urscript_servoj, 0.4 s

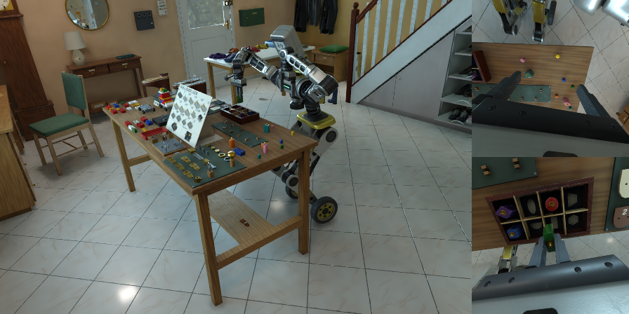R joints 140 51 -119 119 -59 86 44, 352 -201 940, 0 1 -100, 26 -97 -1, 17. L joints 139 63 -85 122 -41 115 -108, 240 240 1052, 0 0 -100, 0 100 0, 110. Torso joints 253. Base. Camera 1158 1875 1609, -30 -84 -45, -92 37 -8
servoj([2.4347, 0.8856, -2.0789, 2.0717, -1.0244, 1.5038, 0.7702]) # right
rq_move(216) # right
servoj([2.4305, 1.0984, -1.4909, 2.1357, -0.7204, 2.0110, -1.8837]) # left
rq_move(0) # left
set_torso([0.253])
set_base([0.000, 0.000, 0.0000])

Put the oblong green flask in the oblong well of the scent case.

servoj([2.4488, 0.9124, -2.1394, 2.0980, -1.0559, 1.4810, 0.8153]) # right
rq_move(255) # right
servoj([2.4300, 1.0984, -1.4913, 2.1370, -0.7214, 2.0105, -1.8835]) # left
set_base([0.000, 0.000, -0.0002])
